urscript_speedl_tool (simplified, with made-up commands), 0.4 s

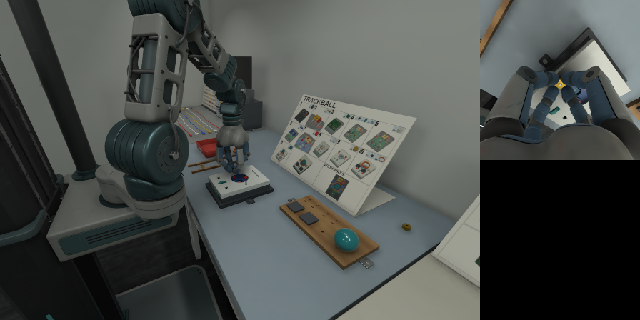R -31 362 670, 0 100 0, 45 0 -89, 12, tips 0 -15 156, 16 0 157, 0 16 156, -16 0 156. Base. Camera 1224, -1 45 90, 100 2 0

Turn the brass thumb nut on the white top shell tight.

speedl(in_tool([-0.001, -0.001, -0.031, 0.00, 0.00, 0.00]), a=5)
rq_move(220)
set_thumb([0.000, -0.034, 0.012])
set_index([0.053, 0.000, 0.021])
set_middle([0.000, 0.049, 0.019])
set_ring([-0.048, 0.000, 0.018])
set_base([0.000, 0.000, 0.000])
